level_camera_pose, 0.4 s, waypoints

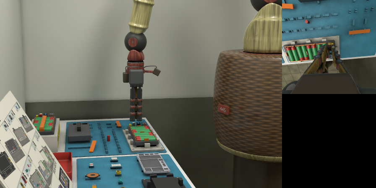R -20 371 1546, 0 100 0, -10 0 99, 18. Base. Camera 1270, 0 18 98, 100 0 0
R495593636500600500490500599018 B500500500

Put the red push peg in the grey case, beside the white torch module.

R473595616500600500531500595018
